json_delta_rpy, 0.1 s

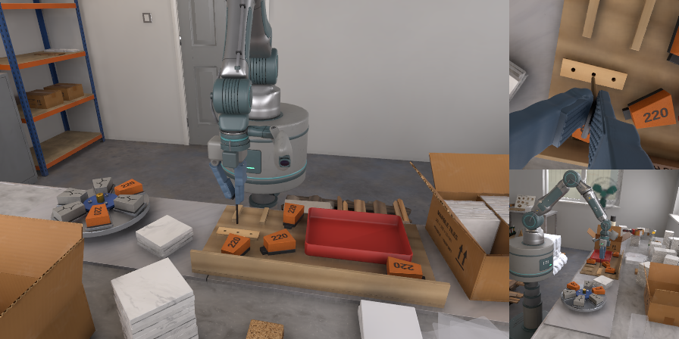R 519 201 926, -2 -1 -100, -25 97 0, 4. Base. Camera 1157 610 1353, -79 -44 -42, -49 87 -1

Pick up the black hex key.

{"arm": {"position": {"x": 1.7, "y": -5.8, "z": 12.1}, "rotation": {"roll": -0.1, "pitch": 0.0, "yaw": -0.7}, "grip": 0.00}}
